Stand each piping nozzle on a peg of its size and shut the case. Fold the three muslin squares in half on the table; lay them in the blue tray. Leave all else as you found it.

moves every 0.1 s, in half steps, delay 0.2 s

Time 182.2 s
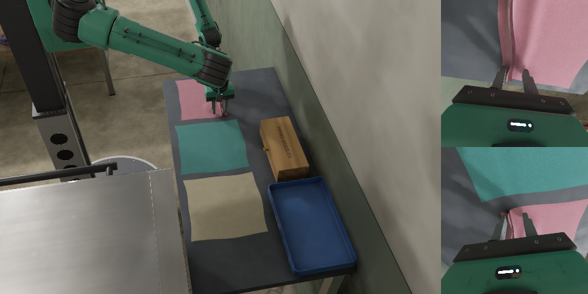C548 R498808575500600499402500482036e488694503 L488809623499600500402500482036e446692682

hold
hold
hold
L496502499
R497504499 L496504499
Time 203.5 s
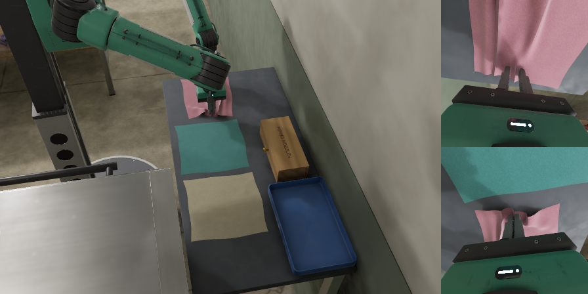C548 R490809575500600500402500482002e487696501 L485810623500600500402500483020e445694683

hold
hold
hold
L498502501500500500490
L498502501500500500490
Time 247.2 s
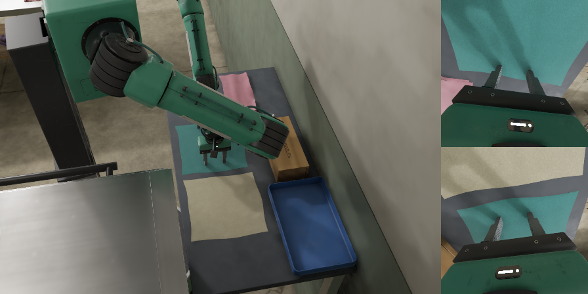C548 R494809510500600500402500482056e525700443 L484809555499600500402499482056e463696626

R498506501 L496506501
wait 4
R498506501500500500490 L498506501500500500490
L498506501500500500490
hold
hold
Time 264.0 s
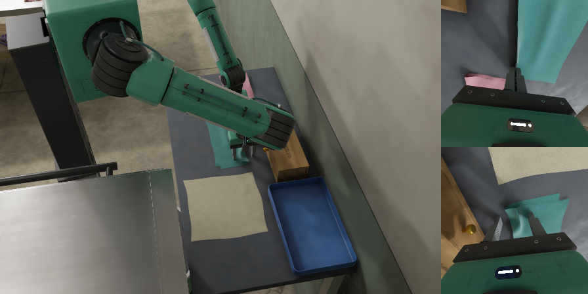C548 R521809516502600500402502482058e528694446 L510808563500600500402500482002e467692623

R498498501
R498494501
R496488501
R496482501
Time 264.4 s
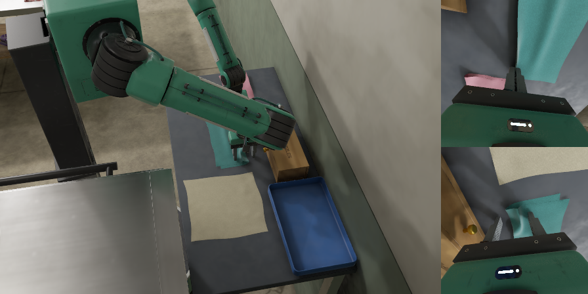C548 R521808516502600500402502482058e529694446 L510808563500600500402500482002e467692623

R497476505502500499500
R497474509504500501493
R496480520509500503500
R495490531516500503488
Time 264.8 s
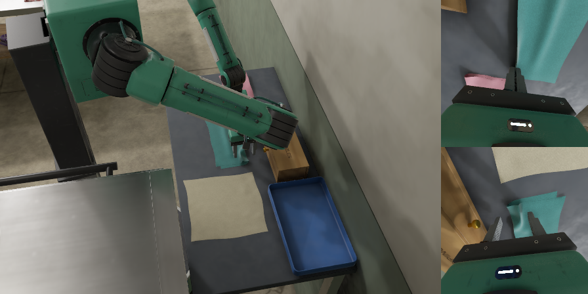C548 R521804517502600502402502482057e530692444 L510808563500600500402500482002e467692623

R495496535520500504500
R495496537521500506495
R498498534520500504500
R497504528518500503500
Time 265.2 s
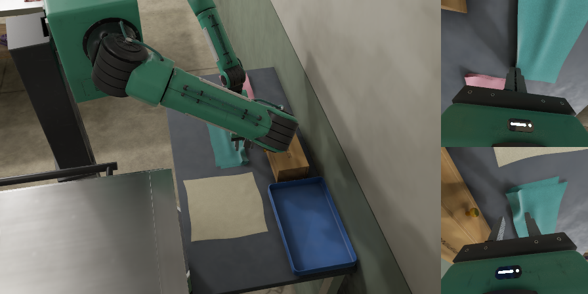C548 R521802524498599516402501482040e529693442 L510808563500600500402500482002e467692623

R495514518
R496520508503500501500
R495520504
R496518501
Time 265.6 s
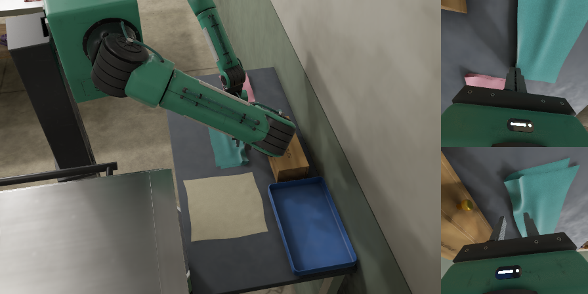C548 R521805528496597524402500482040e527696442 L510808563500600500402500482002e467692623

R496512499
R496508499
hold
hold
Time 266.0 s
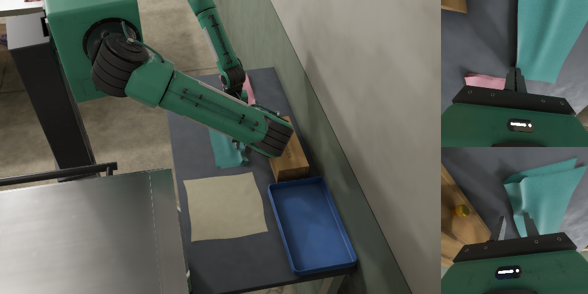C548 R521808528496597524402500482040e527698442 L510808563500600500402500482002e467692623

hold
hold
hold
R494498502
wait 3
R492500501500500500482
R487500500500500500460
R489500499e503494503
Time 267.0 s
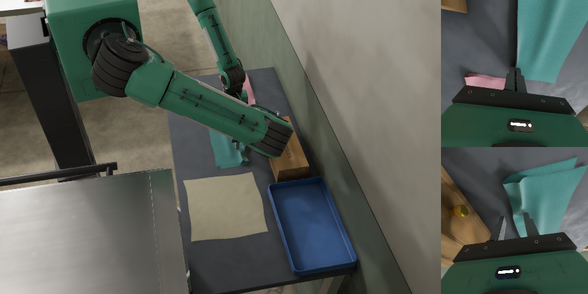C548 R521808528496597524402500482035e526698443 L510808563500600500402500482002e467692623

Re504494505
R496502499
hold
hold
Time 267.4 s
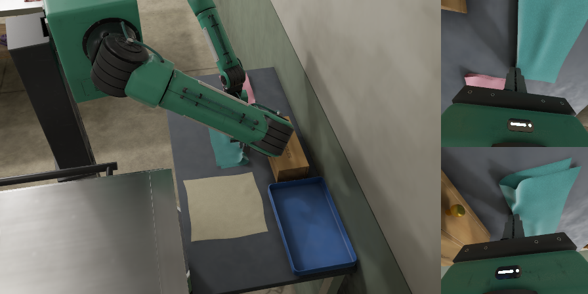C548 R520807528496597524402500482002e527697443 L510808563500600500402500482002e467692623

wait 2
R496498499 L494496502
R493494498 L494490500
R489484499 L489482499
R483474499 L485476499
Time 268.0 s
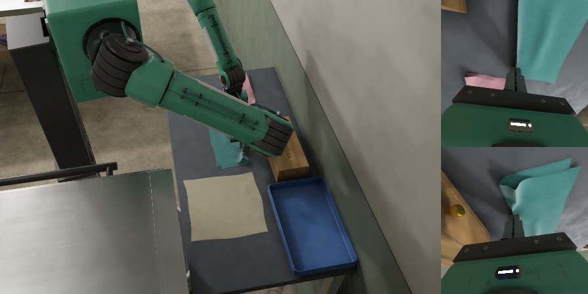C548 R520807528496597524402500482002e527697442 L510807563500600500402500482002e467692624

R475468495 L476470497502500499500
R468464493 L467466496
R461462496 L461462496
R456462495 L458462494
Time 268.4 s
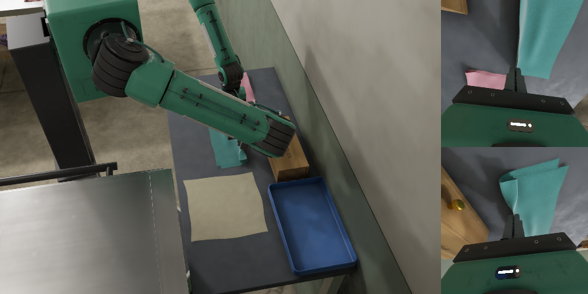C548 R516801527496597524402500482002e528694439 L506801562500600500402500482002e466688627

R456460493 L456462493e502480508
R456460495 L456462493e502480508
R456460495 L456462495e501482508
R456462493 L454462494e501484508
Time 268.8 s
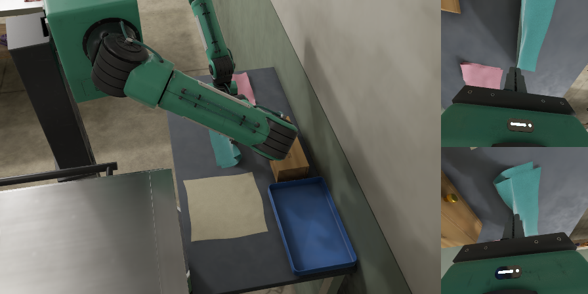C548 R506791526496597524402500482002e528692436 L497791560501600500402501482002e465683632

R456462495 L458462493
R459464496e505486490 L458464494
R463468497e506484492 L463468495498498501500
R467472496e503488491 L470474497
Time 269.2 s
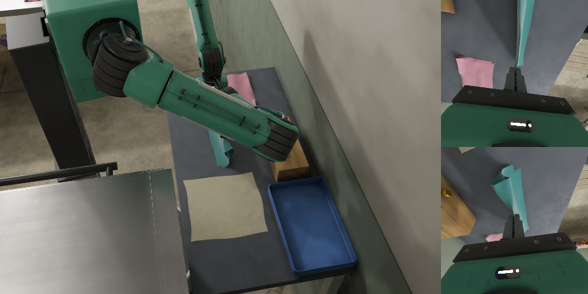C548 R498783524496597524402500482002e529691434 L488783559501600501402501482002e462679636

R474478498e503490491 L474478498
R479484499500500500500e501492491 L478484497
R485490499e501492491 L485490499
R489494499 L490494501
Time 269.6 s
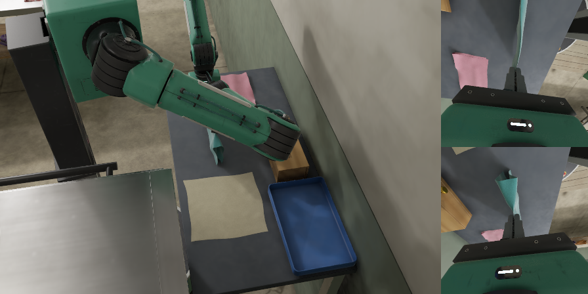C548 R493777523496597524402500482002e529690434 L482778558501600500402500482002e461677638

R492498501
L496500501
R496500501
hold
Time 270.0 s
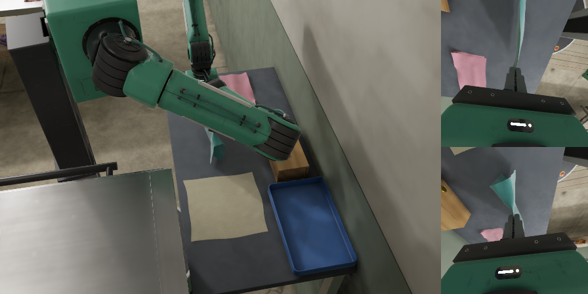C548 R491777523496597524402500482002e529690434 L482777558500600500402500482002e461677639

hold
hold
hold
hold
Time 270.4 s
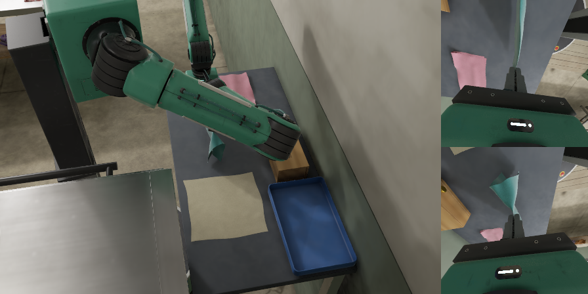C548 R491776523496597524402500482002e529690434 L482777558500600500402500482002e461677639

hold
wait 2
R494502500 L492500501
R489502499 L489502499
R483502499 L483504499
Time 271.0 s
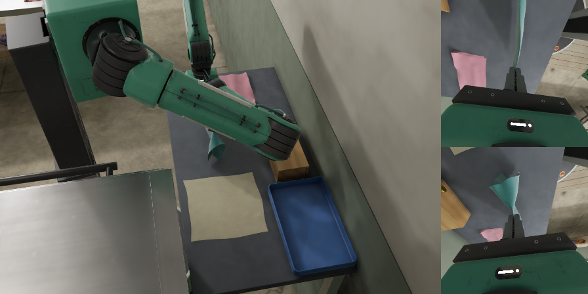C548 R491777523496597524402500482002e529690433 L481777558500600500402500482002e461677639

R477502499 L476504497
R468504498 L470506497
R465508496 L467508496
R482518497 L485518499
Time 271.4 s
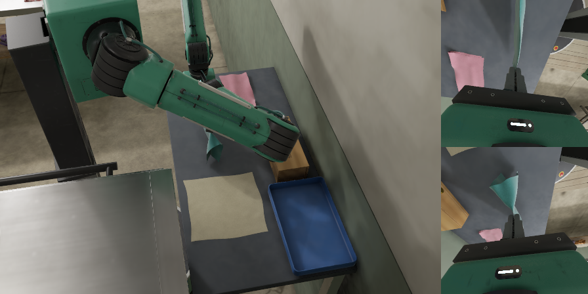C548 R487777522496597524402500482002e528692434 L477777557500600500402500482002e460679639

R505526503 L506528504
R521530506 L521532506501502502500
R527530506e505492496 L528530508
R529530505e506490498 L530528507
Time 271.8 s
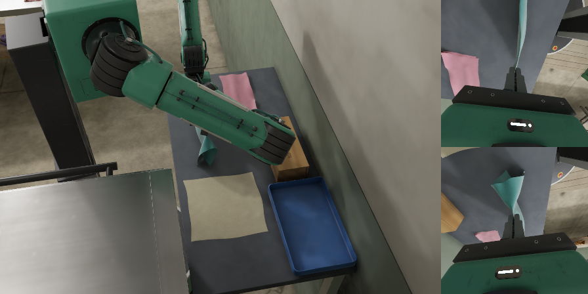C548 R488782522496597524402500482002e527695434 L478783557500600500402500482002e460682637

R527528506 L528528508499500498500
R527528506 L527530506
R527530504 L528530508e521508474
R527530506 L530528507
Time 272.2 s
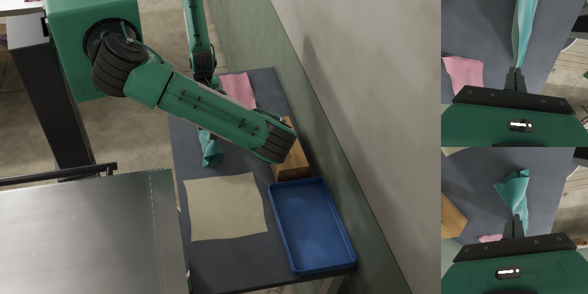C548 R494788524496597524402500482002e527695435 L484788558500600500402500482002e461684635

R529530505 L530528507
R527530506 L528530508
R527528506 L528528508
R527528506 L527528506
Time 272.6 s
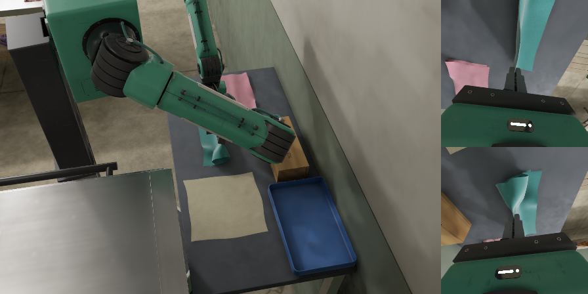C548 R501794525496597524402500482002e527696436 L491795559499600500402499482002e463686632

R527528506 L528528508
R527528506 L530528507
R530526507e504496518 L532526507
R532522507 L530522509
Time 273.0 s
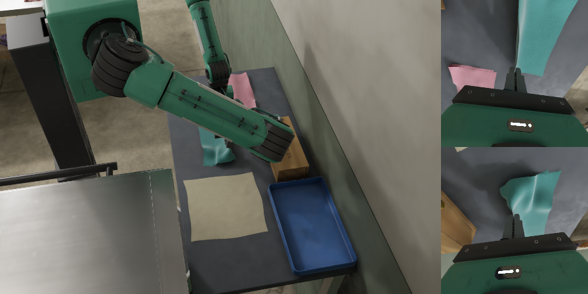C548 R508801526496597524402500482002e526697439 L498801561499600500402499482002e465689628

R532516507 L530518509
R527514506 L527512506501500497500
R525510505 L525508507
R518508503 L521506506
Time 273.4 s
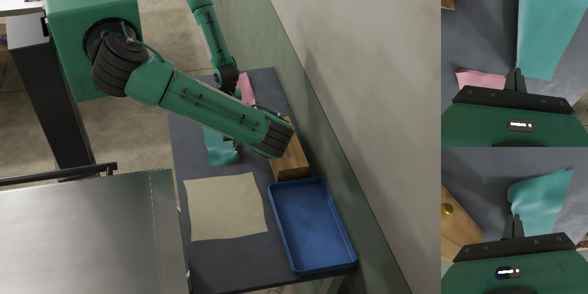C548 R515805527496597524402500482002e527696442 L505806562500600500402500482002e466691625

R512506505 L514506504
R507504502 L508504504
R503502501 L503502503
hold
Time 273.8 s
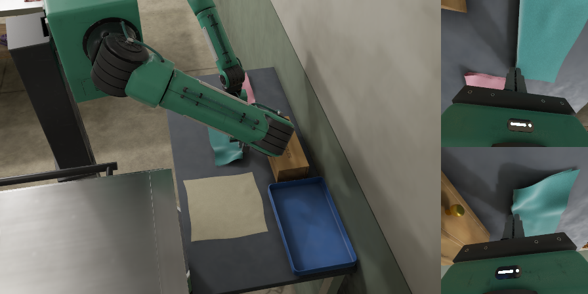C548 R520807528496597524402500482002e527696443 L510807563500600500402500482002e467692623

hold
hold
R496500501500500500532 L496500501500500500524
hold
hold
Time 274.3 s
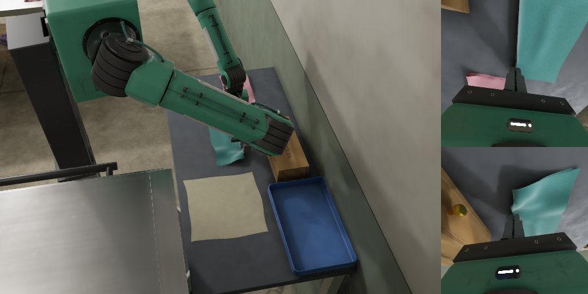C548 R520807528496597524402500482004e527696443 L510808563500600500402500482004e467692623

hold
hold
hold
hold
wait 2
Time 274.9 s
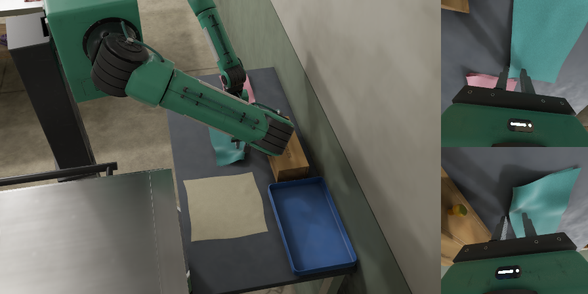C548 R521807528496597524402500482034e527696443 L510808563500600500402500482026e467692623

hold
L494502500
L489504499499500498500e508504487
hold
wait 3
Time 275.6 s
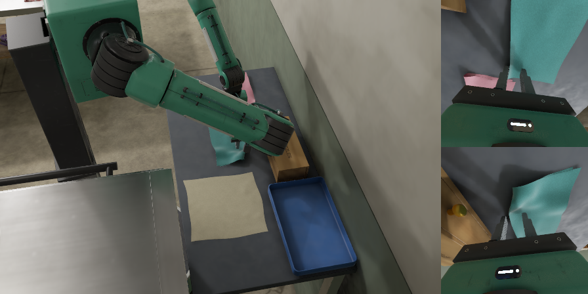C548 R521807528496597524402500482034e527697443 L510808563501600500402501482026e468692623

L496502501
R496500499
L496502501
L497502503
L496502501
L496502501
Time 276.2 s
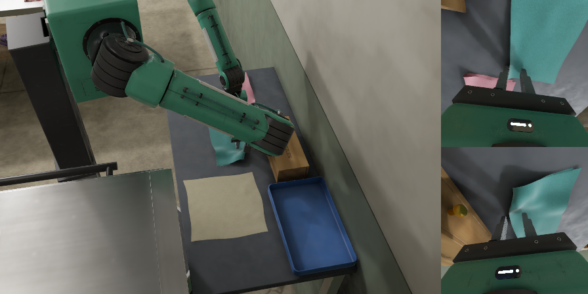C548 R521807528496597524402500482034e527697443 L510809563501600500402501482026e467692623

L496504501
L496504501502500499504
L494502502
L492502501499500498505
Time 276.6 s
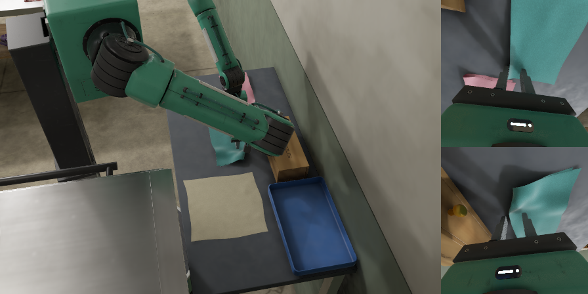C548 R521807528496597524402500482034e527697443 L510809563501600500402501482026e468693622

L490502501
L490502501500500500500
L494504500
hold
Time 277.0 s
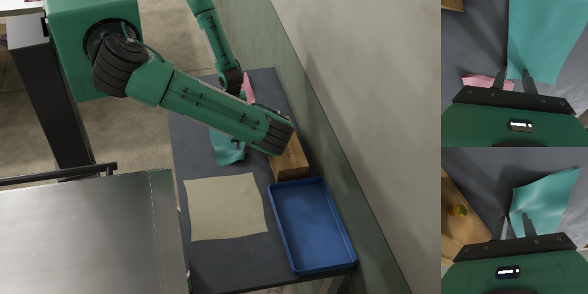C548 R521807528496597524402500483034e527697443 L509809563502600500402502482035e467693623

hold
R496496501 L496500501
R496492499497500499505 L496496501
R497486497496498499500 L496488501499500503500
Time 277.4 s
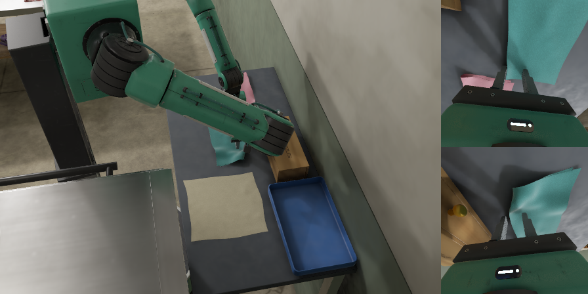C548 R521807528496597524402500483035e527696443 L508809563501600500402501482035e467693623

R498480492493498498500 L496480501499500503504
R498474488487500498500 L498472501
R498470482480500496504 L497468499
R496472480478500497500 L496468501500500500503
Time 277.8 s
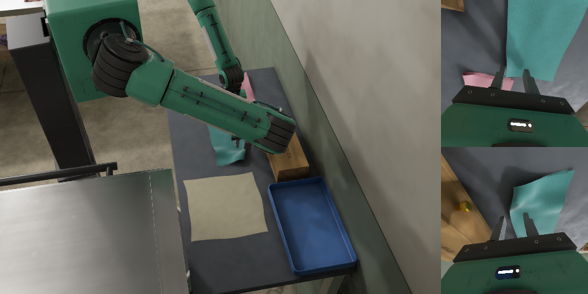C548 R521802526497599516402500482043e529693443 L509804563500600500402500482039e467691625

R498474482480500498500e512474517 L494470502500500500504
R498478486484500497500 L496474501
R498482488487500498500 L496482501
R497490490491500499500 L496488499
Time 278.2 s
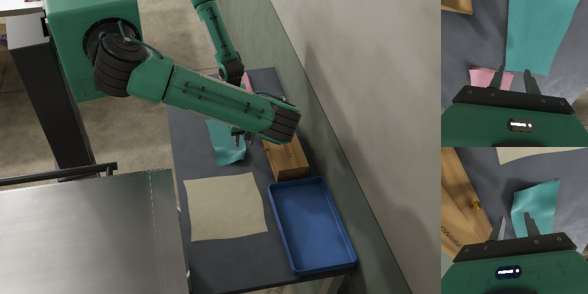C548 R521797522499600504402500482043e531687447 L508799563500600500402500482043e467687627

R497494497495500497500 L498492501
R496496499
R496498501498500501500 L496500501
hold
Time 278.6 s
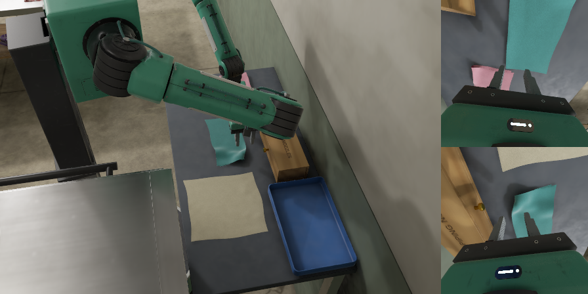C548 R521795521501600500402501482043e532686448 L508797563500600500402500482043e467686628

hold
R496500495 L496500495
R494500487 L496500489
R495500477 L495498478
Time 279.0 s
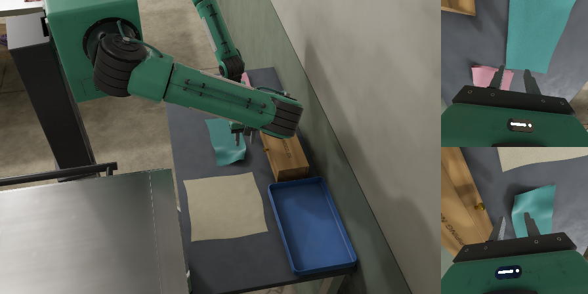C548 R521795521500600499402500482043e532686447 L508797562500600500402500482043e467686627

R493498466500500500503 L494498468500500500503e524506465
R493498452 L494500456
R491498440 L495498445
R491500432 L494498437
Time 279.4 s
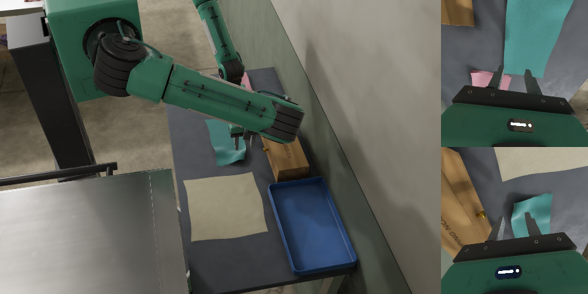C548 R520795511500600500402500482046e532685441 L508797553500600500402500482046e470686623

R490500430e494486441 L494498430
R487498428e494480441 L493498431
R487498428500500500503 L493498431499500498503
R487500426 L491500432
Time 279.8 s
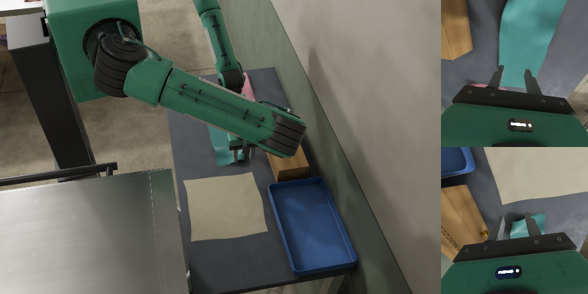C548 R519795495500600500402500482047e531682427 L507796538500600500402500482046e475690613

R484502425e475498428 L488500430500500500500e523516434
R482502426e467504422 L486502431
R481502426 L484502432
R477504430 L482502432
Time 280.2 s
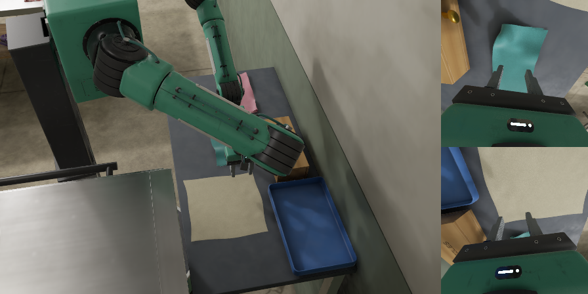C548 R516795479500600500402500482049e525681411 L505796523500600500402500482049e479693602

R476504432 L481504435
R475506430e461496437 L479506433
R475506435e457500438 L480504439
R483504459 L486502463
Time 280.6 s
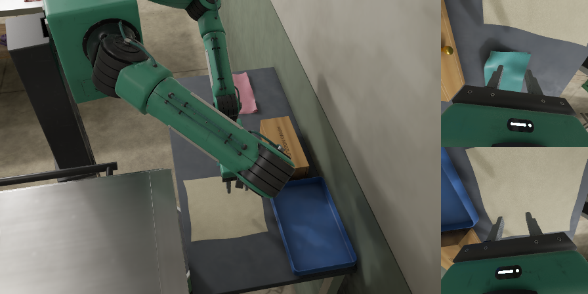C548 R512796465500600500402500482049e518679397 L502797509499600500402499482049e481697590

R492500488
R497498503497500499500
hold
L496500501
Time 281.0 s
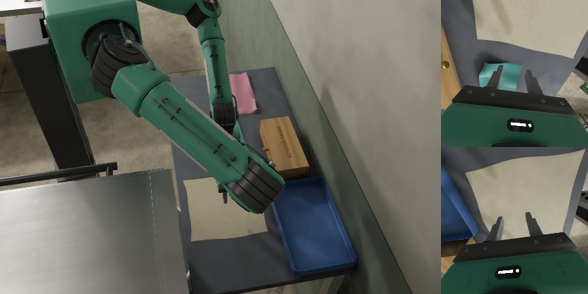C548 R511796460500600500402500482049e514679392 L501797504500600500402500482049e481698586

hold
hold
R496502499
L496500501
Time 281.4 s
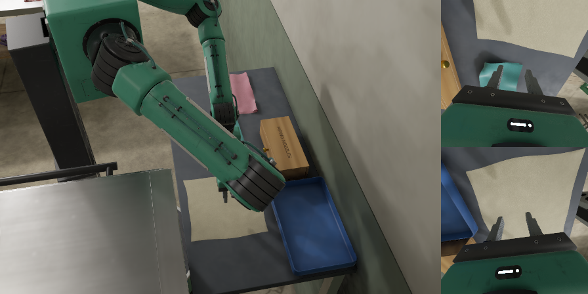C548 R510796460500600500402500482049e514679392 L500797504500600500402500482049e481698586

R496500501
hold
hold
R487502473 L489502472
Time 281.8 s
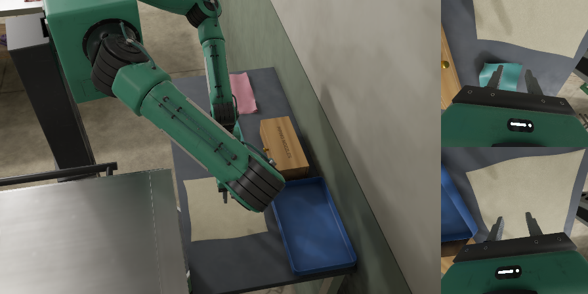C548 R510796460500600499402500482049e514679392 L500797504500600500402500482049e481698586

R480504445 L483504447
R476506438 L481504441e502512434
R479504448 L482502451
R483502461e471496469 L486502464
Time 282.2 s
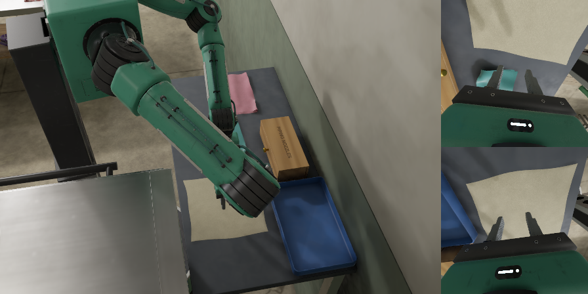C548 R507797449500600500402500482049e509677385 L498798493499600500402499482049e481700578

R487502473e475498474 L490502476
R490502482 L493500483
R493502490 L493500490e489516478
R494502494 L494500496e489518485
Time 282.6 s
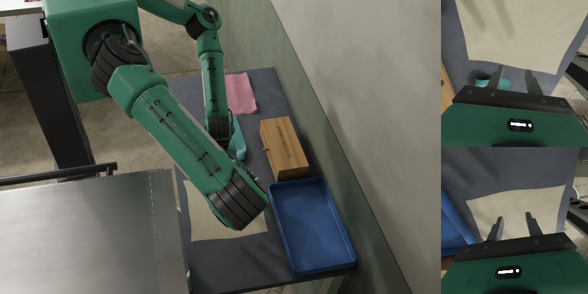C548 R506797444500600500402500482049e504676379 L496798488499600500402499482049e481702572

hold
hold
L498500501
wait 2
R495500504 L497500503
